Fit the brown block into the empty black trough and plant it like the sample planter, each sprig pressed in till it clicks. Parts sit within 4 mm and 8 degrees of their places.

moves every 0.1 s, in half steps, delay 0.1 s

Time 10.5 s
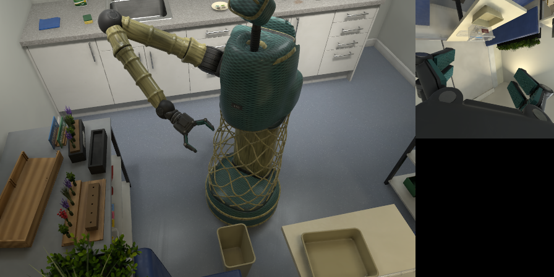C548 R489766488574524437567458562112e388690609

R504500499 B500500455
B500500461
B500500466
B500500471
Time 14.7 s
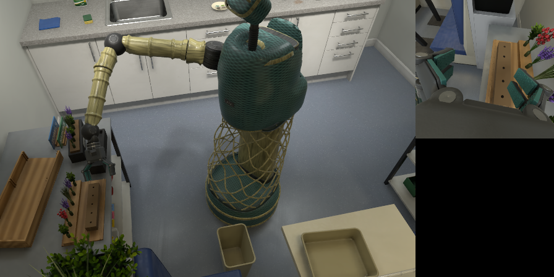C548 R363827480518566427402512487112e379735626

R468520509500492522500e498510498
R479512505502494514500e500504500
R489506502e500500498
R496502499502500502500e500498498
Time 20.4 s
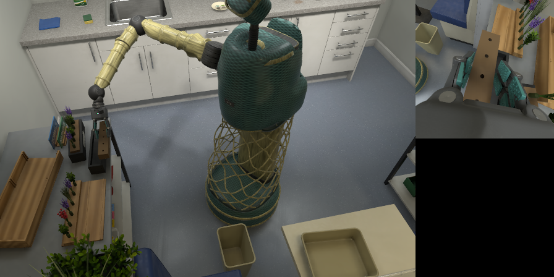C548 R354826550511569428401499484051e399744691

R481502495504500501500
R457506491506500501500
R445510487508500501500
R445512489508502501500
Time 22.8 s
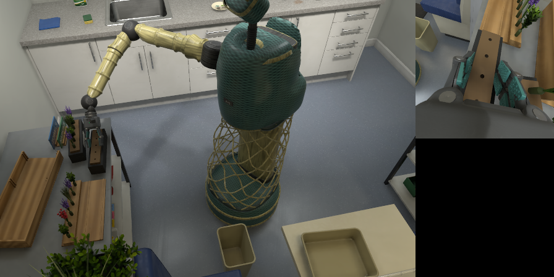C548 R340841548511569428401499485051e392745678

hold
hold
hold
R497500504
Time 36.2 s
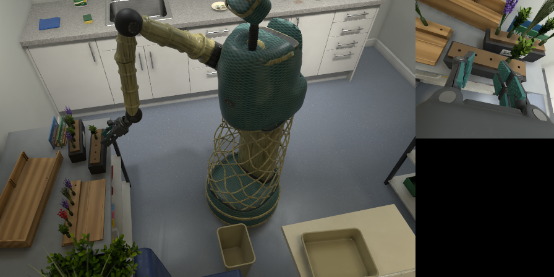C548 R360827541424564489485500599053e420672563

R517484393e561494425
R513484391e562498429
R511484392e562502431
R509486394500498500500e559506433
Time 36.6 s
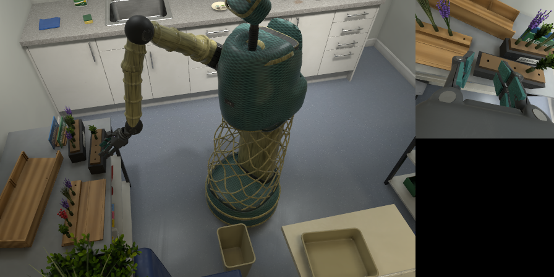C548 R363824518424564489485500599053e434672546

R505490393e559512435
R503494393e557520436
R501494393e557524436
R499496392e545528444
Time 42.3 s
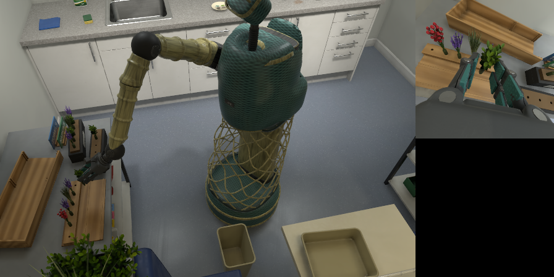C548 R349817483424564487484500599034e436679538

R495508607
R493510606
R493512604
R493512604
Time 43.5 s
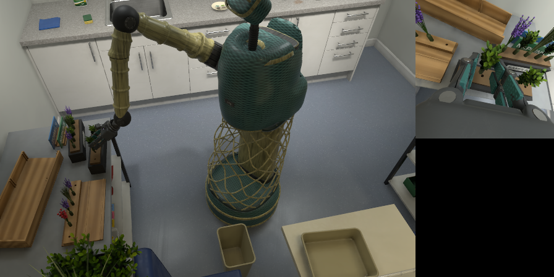C548 R346824537424564488484500599035e412673576

R499500506
R502500502
R502500498
hold
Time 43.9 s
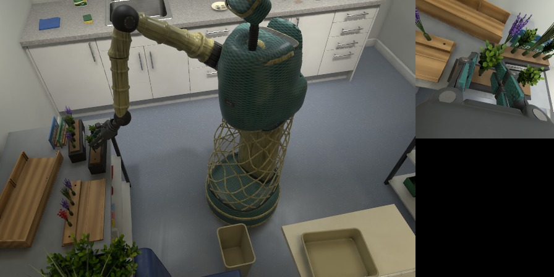C548 R346825538424564488485500599039e412673576

hold
hold
R500500502
R500504502
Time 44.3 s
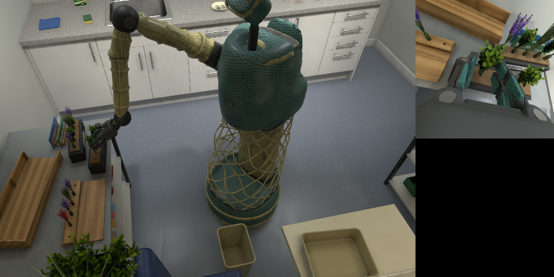C548 R346825538424564488485500599041e412673576

R502508502
R502512500
R500516500
R500518500
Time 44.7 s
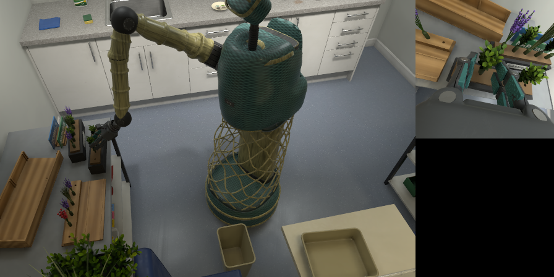C548 R346828538424564488485500599041e410676575

R502520500
R500522498
R498522498
R496522497
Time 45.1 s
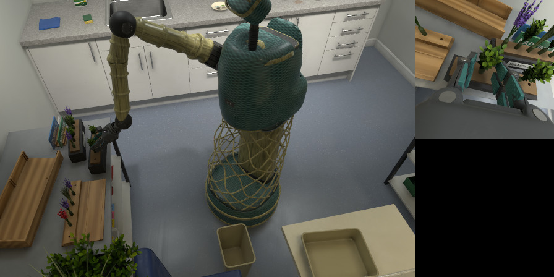C548 R346831538424563488485500599041e408679574

R494532499
R492536497
R492538499
hold
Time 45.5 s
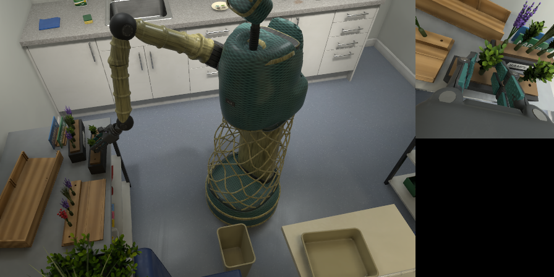C548 R346831538421561488485500599042e407681573

hold
R498516502
R500502502502500488510
R502498502501500492506
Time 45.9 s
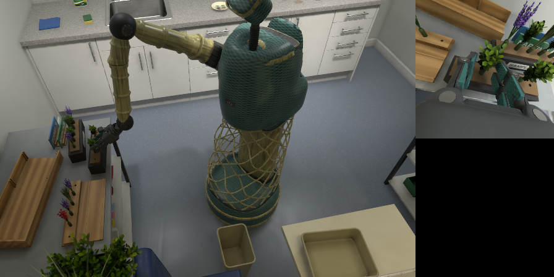C548 R346831538423562488485500599042e408680574

hold
hold
R500496500
hold
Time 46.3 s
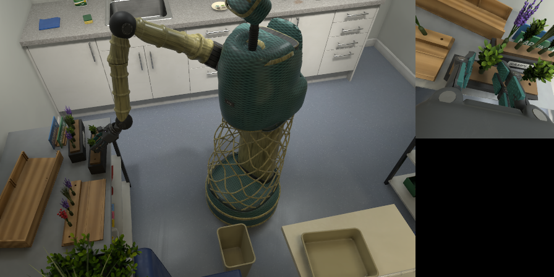C548 R346831538424564488485500599048e408679574

hold
R502500498
hold
hold
hold
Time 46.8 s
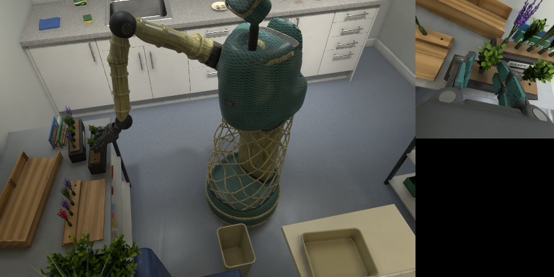C548 R346831538424564488485500599048e408679574

R516498501
R531498499
R539498494500500498500e507494497
R541502484
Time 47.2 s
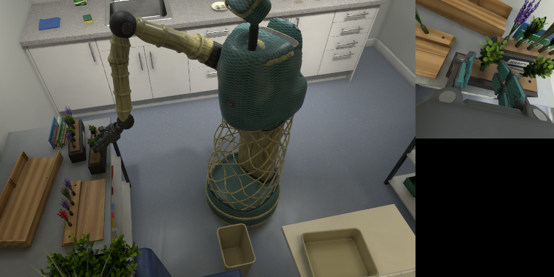C548 R350831538424564488485500599048e410678574

R537508470501500496500
R532512450501500492495
R522514429502500490500
R512518415504500486488
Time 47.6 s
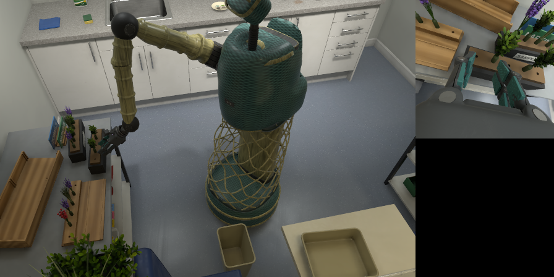C548 R358833529427568488485500599043e414678564

R499522407505500485500
R487522403503500482494
R477520405503498482500e538526429
R472518408503498482500e545530422
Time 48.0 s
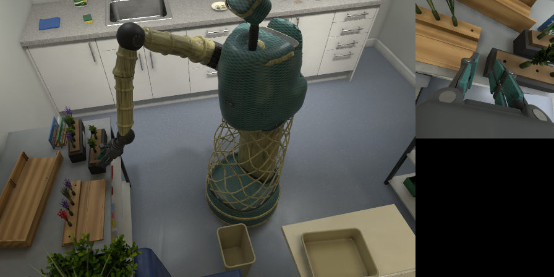C548 R356838509436576491485499599029e423683547

R471514418503500484500e549534419
R470510424500500488500e524536449
R468508432500500490500e478536497
R464508446501500492497e450534524
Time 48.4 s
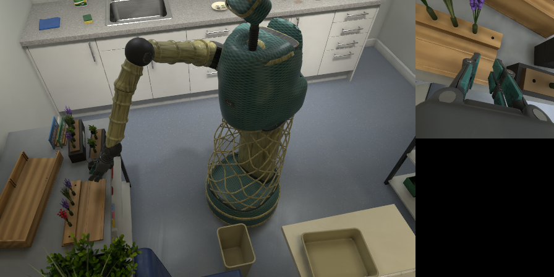C548 R349841491444583491484500599029e427691537

R468506460501500494500
R478504470
R489500480
R494498489
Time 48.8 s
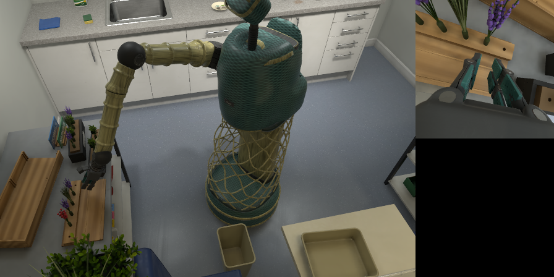C548 R343842482448585492484499599026e419696541

R494498497
R496500501
hold
hold
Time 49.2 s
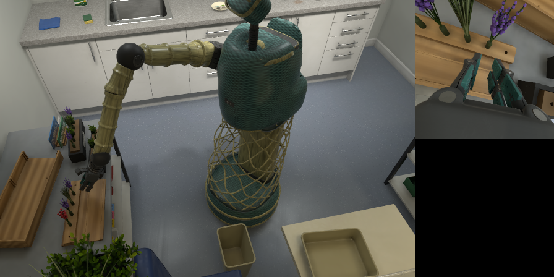C548 R342842481448585492484499599026e418697541

hold
R500498498
R500500498
R496506499
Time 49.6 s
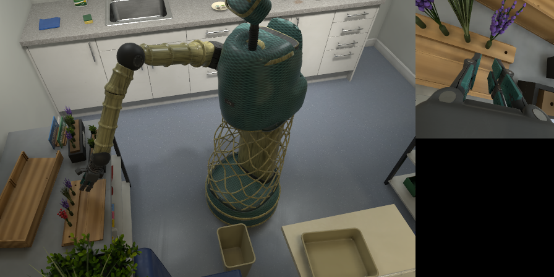C548 R342842481448585492484500599026e418697541

R484516497
R469528493
R457538493498500498500
R455534493
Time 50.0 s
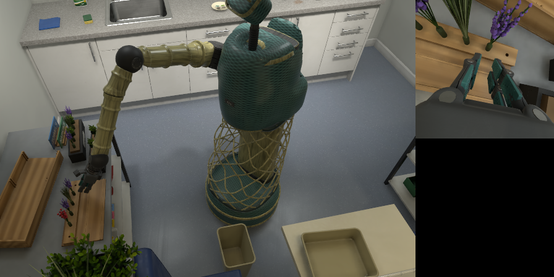C548 R337847480448585492484499599026e413705543

R462526494
R477514494
R490504498
R498500500
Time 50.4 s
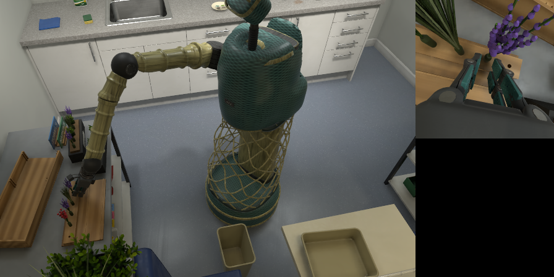C548 R330852479449585492484500599026e408711545

hold
R502500498500500500484
hold
hold
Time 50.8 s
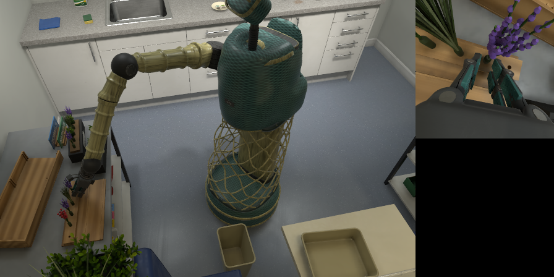C548 R330852479448585492484500599018e408711545

R500498500
hold
hold
R502478500e508482499
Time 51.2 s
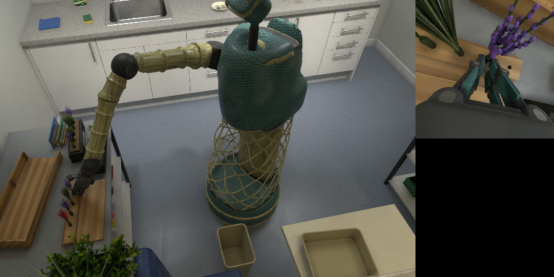C548 R330852479448585492484500599011e408711545

R504456501
R513448508
R525452522
R542456539
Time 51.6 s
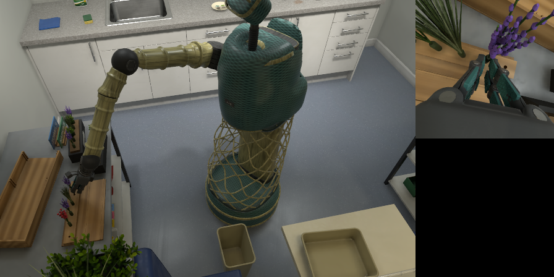C548 R332843481448585491484501599011e411702547

R556458558e547420497
R562464571e558420491
R562470581502502500500e558428489
R554478590e554438494
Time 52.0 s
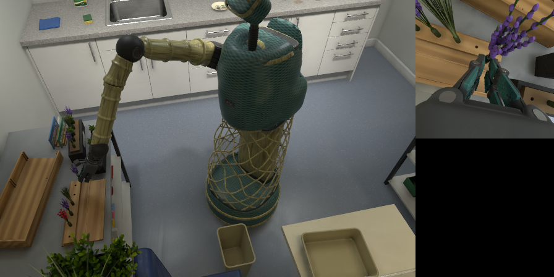C548 R344835494448585491484501599011e424684545

R546484594e530448517
R541490600e489454559
R534492603e461460589
R530496604e454470600
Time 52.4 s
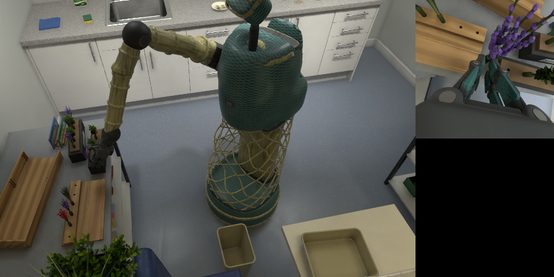C548 R354831514448585492485500599011e423673558

R524496601e455478604
R519496598502500500500e457484603
R512498601
R506500604
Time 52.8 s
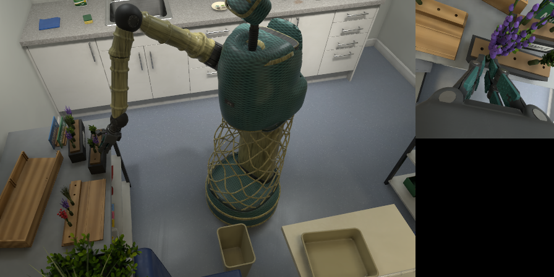C548 R359830536448585492484500599011e413669581

R500502603
R489502604
R481502596
R468502586e483506582
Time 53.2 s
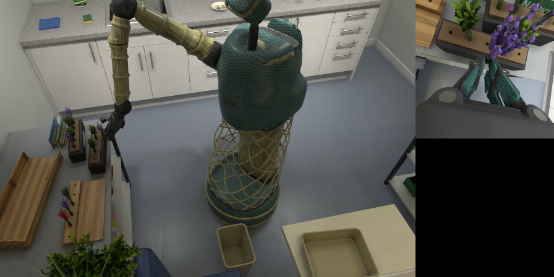C548 R358831559448585492485500599011e407669604

R458504572e485508567
R451504555e489508541
R448504534e491508517
R457502515e494508501
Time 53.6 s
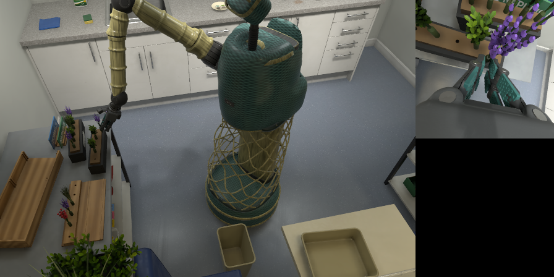C548 R348832574448585492484500599011e404671615

R473500506e497504495
R484498501e499502494
R490498498e499502496
R496498497e501502496
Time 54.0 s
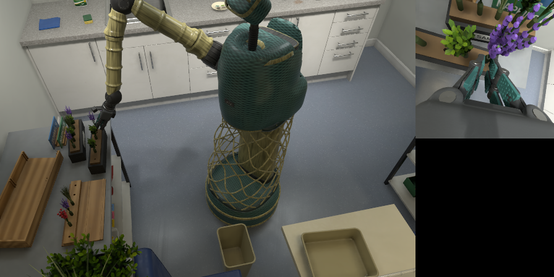C548 R342832576448585492485500599012e404672614

Re500500498
R500498498
hold
hold
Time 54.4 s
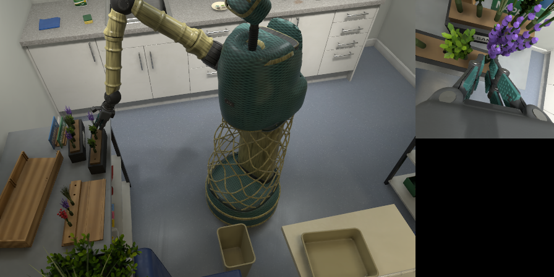C548 R342832575448585492485500599013e404672613

hold
hold
hold
R502498498
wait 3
R504500501
R504504501
R504508501
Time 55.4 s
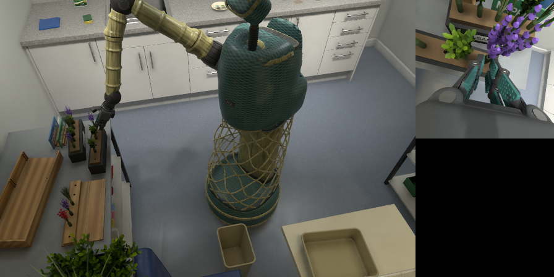C548 R343832575448585492485500599013e403672613

R502514500
R500518500
R500520500500500500490
R502520498
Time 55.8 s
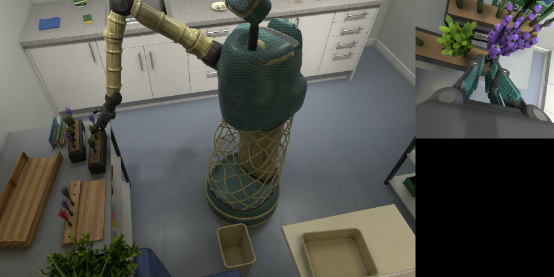C548 R342836575448585492485499599013e401675614

R502520498
R500520500500500498500
R498522500501498496500
R498528500501498492500
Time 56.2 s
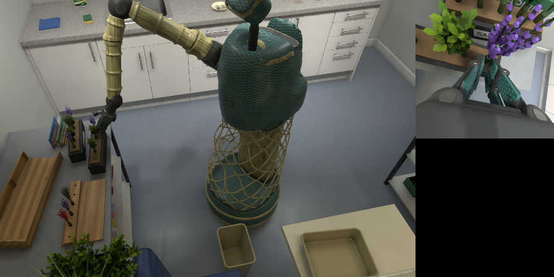C548 R342839575447585492485500599013e399678615

R498534500502500490500
R498534500
hold
R498534500
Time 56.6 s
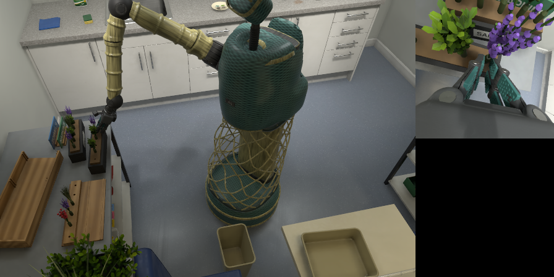C548 R342839575447584493485499599013e398679615

hold
hold
R500516500501498492500e499502492
R502500500501498496510e506492501
R504498501e507492497
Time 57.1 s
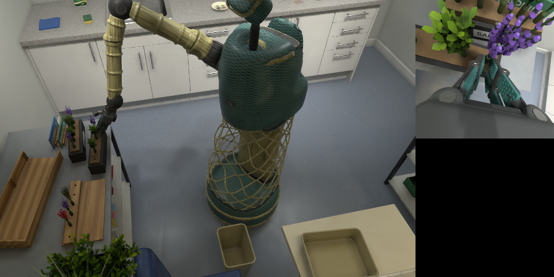C548 R342839575447584492485499599014e399679616

Re503494492
R504494501500500498500
hold
hold
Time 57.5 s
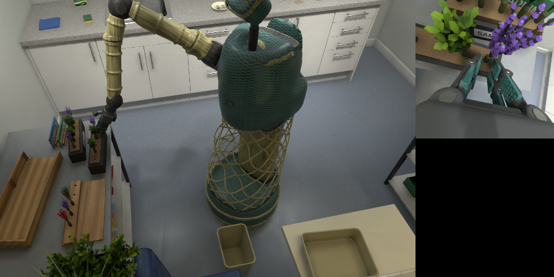C548 R343839575448585492484499599023e399678615

hold
hold
hold
R500498498
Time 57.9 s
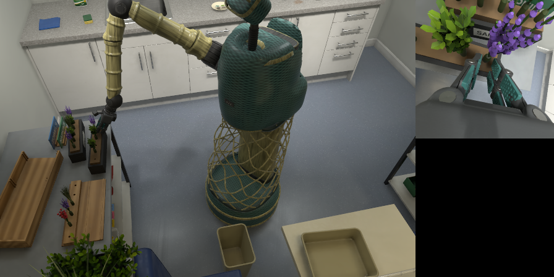C548 R343839576448585492485499599023e399678615

R503498496
R518492491
R535482483
R547478469
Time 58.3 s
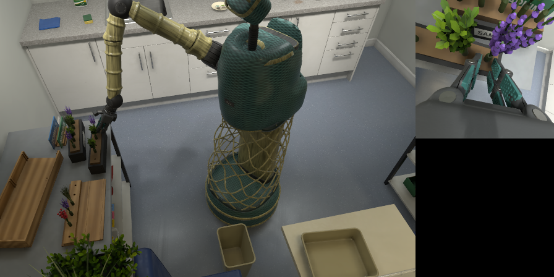C548 R345838574448585492485499599023e401675614

R548478453
R543484432e520482440
R536490415500500500503e521488422
R527496405e523496405
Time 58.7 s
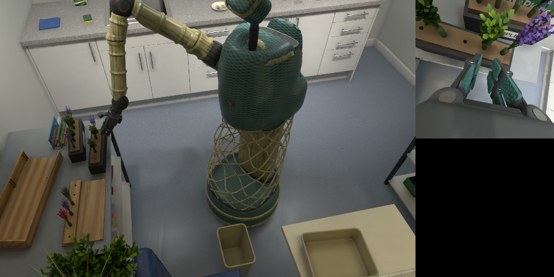C548 R355834562448585492485499599023e405672601

R518500400e526500399
R511504396500500498500e527506397
R505506393
R499508392
